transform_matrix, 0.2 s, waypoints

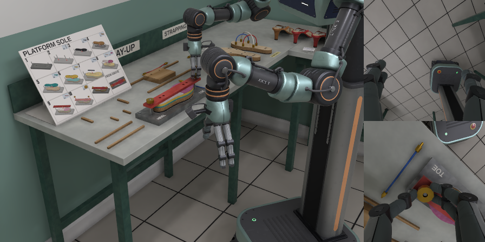R 339 -369 891, 0 0 -100, 19 98 0, 21, tips 0 -20 145, 12 18 146, -12 19 147. L 528 334 972, 0 0 -100, 0 -100 0, 126, tips 0 75 145, 12 -74 147, -12 -74 147. Base. Camera 913 1260 1584, -27 -84 -47, -95 31 -2
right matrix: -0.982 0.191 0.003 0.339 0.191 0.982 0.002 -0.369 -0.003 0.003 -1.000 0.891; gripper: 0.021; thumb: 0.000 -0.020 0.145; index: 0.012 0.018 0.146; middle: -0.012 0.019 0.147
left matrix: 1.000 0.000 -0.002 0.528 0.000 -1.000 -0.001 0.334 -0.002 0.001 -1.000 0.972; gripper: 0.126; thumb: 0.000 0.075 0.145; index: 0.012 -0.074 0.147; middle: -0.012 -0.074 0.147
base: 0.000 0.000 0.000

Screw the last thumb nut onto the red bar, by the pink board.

right matrix: -0.760 0.650 0.003 0.338 0.650 0.760 0.000 -0.367 -0.002 0.002 -1.000 0.891; gripper: 0.007; thumb: 0.000 -0.011 0.142; index: 0.012 0.012 0.144; middle: -0.012 0.011 0.145
left matrix: 1.000 0.000 -0.001 0.528 0.000 -1.000 0.000 0.334 -0.001 0.000 -1.000 0.971
